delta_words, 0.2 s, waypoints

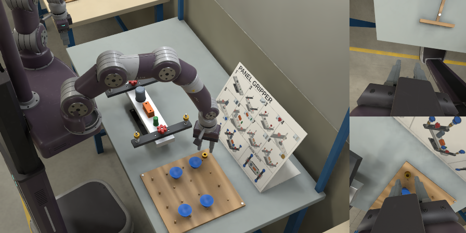R 122 1387 1083, 0 100 1, 96 0 -27, 36. L -491 1281 1613, 0 100 0, 39 0 -92, 37. Base. Camera 1448, 0 74 67, 100 0 0

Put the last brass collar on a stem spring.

R down 10 away 1 tipaway 0 L right 0 tipaway 0
